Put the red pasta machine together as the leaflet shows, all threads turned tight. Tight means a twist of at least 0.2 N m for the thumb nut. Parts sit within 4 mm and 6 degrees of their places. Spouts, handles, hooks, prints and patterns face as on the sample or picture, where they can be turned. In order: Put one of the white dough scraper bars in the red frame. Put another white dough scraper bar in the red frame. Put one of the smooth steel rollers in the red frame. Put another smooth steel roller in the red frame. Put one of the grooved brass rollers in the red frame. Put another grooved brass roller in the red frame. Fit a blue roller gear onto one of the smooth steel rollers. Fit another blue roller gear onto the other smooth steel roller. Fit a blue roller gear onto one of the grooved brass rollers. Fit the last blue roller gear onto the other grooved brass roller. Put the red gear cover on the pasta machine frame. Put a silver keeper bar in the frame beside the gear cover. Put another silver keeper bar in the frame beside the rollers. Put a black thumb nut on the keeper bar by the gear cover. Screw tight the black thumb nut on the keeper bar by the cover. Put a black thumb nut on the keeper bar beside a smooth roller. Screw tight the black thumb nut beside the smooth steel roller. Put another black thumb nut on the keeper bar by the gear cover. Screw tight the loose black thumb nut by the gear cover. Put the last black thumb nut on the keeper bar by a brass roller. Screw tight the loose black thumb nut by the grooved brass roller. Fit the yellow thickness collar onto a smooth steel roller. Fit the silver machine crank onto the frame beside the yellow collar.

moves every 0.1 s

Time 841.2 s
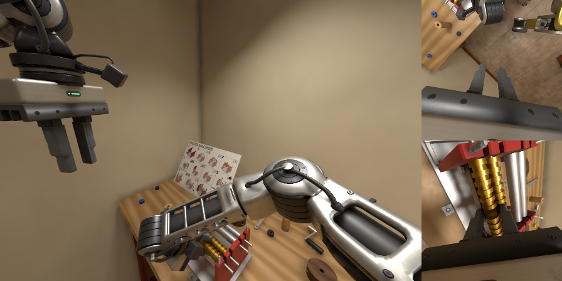C515 R496606331547574548552433553031e534533299 L443525302500600500485500401024e393497258 E498515

R499499499
R496495496
R493488493
R494478494
R497469496
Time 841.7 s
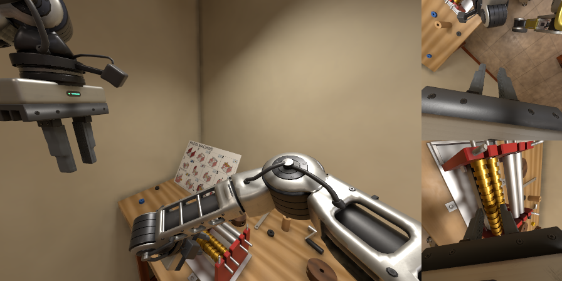C515 R494601329547574548552433553031e533530298 L443525302500600500485500401024e393497258 E498515

R502460497
R508452496500501502500
R519452493498505508500e531461496
R529457489497510513500e545462495
R534460486496512515500
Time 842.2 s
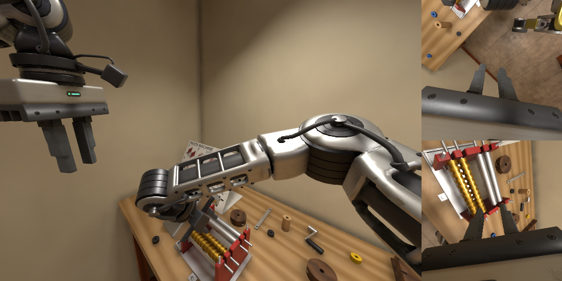C515 R501577326542580543563440550031e547513297 L443525302500600500485500401024e393497258 E498515

R537463485495512515500
R538463485495513515500
R538463485495513514500
R538463485494514513500
R538463486493514513500e548488475
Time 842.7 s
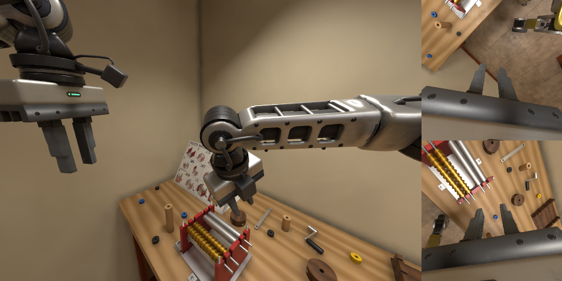C515 R521557317526593527586465537031e577505290 L443525302500600500485500401024e393497258 E498515

R537463486493514513500e544486469
R537462485493514512500e540491470
R537462485492514511500e535494470
R537462485492514511500e530493469
R534465486492513509500e524492470
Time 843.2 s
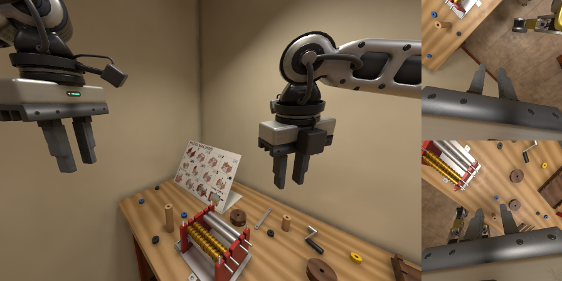C515 R539538310511599512597487518031e598500273 L443525302500600500485500401024e393497258 E498515

R529469488492511508500e517492475
R521478492494508506500e510493481
R514486495496506503500e505493485
R507493497
R502497499500501500500
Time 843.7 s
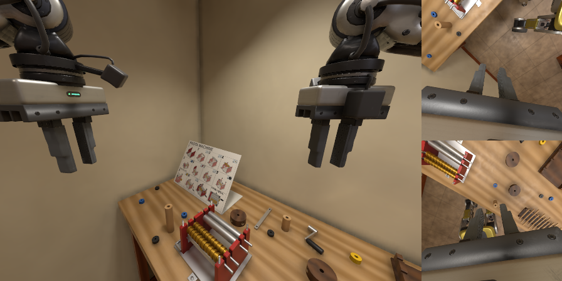C515 R551525305500600500600500503031e604497263 L443525302500600500485500401024e393497258 E498515

hold
hold
L502506507500499500500
L503514515500497500505
L505525525500495500500
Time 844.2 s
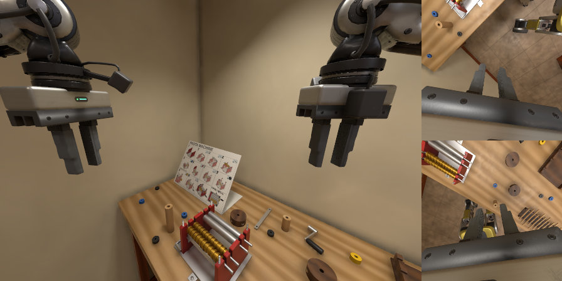C515 R551525305500600500600500503031e604497263 L444528305500600500487501401026e393498260 E498515

L507533533500494500507
L509538539500493500500
L509540541500492500504e515509525
L509541542500491500500e518510526
L509542543501491500505e520512527
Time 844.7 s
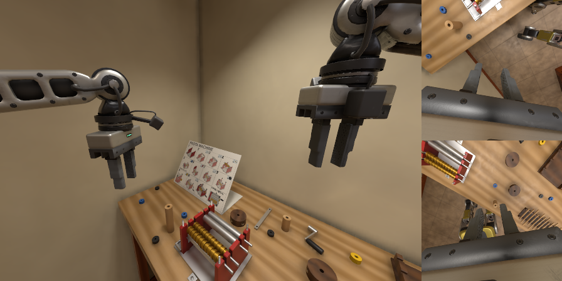C515 R551525305500600500600500503031e604497263 L448548325500600500501500400037e400503273 E498515

L509542543501492500500
L509542543500492500504
L509541543500492500500
L509541543501492500504
L510541543501492500500
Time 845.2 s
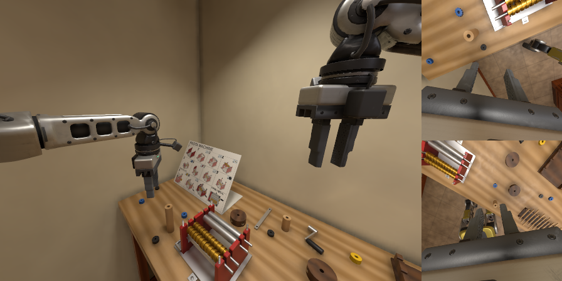C515 R551525305500600500600500503031e604497263 L453568346500600499514499401050e414514288 E498515

L509542542501492500500
L508541537501493500500
L506538529501494500500
L503530516
L501521506501499500503
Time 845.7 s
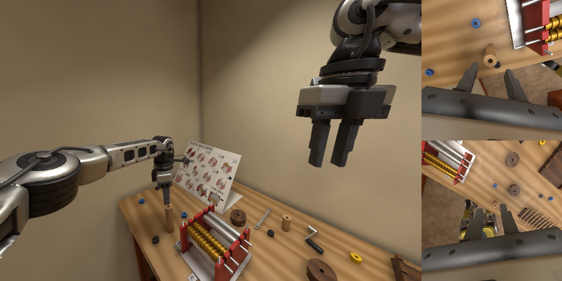C515 R551525305500600500600500503031e604497263 L457591365500600499527499404050e432530297 E498515

L500510501
hold
hold
hold
hold
hold
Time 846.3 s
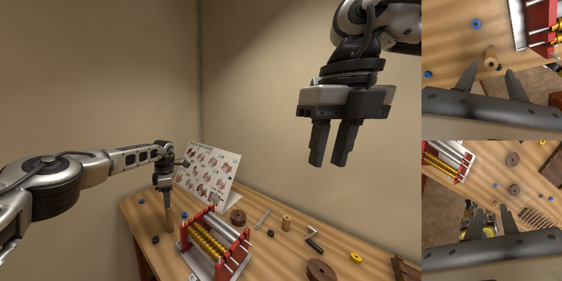C515 R551525305500600500600500503031e604497263 L457593365500600500527500404053e432531298 E498515

L500507501
L500514501
L501519501
L501520501
L500518500
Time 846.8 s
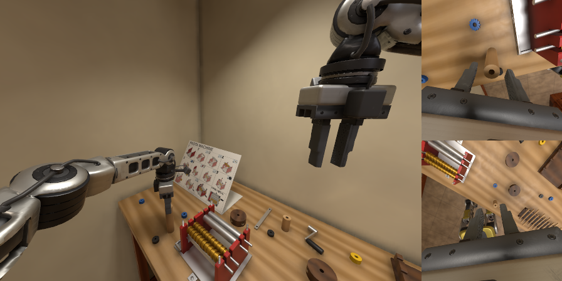C515 R551525305500600500600500503031e604497263 L457601365500600500527500404053e433535298 E498515

L500514500
L500508500
hold
hold
L499500500500500500460
L500500500500500500460
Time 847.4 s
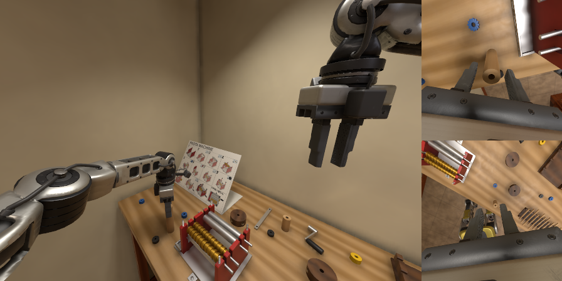C515 R551525305500600500600500503031e604497263 L457604365500600500527500404053e433537298 E498515

L500500500500500500460
L500500500500500500472
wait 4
L500499500
L500497500
L500495500
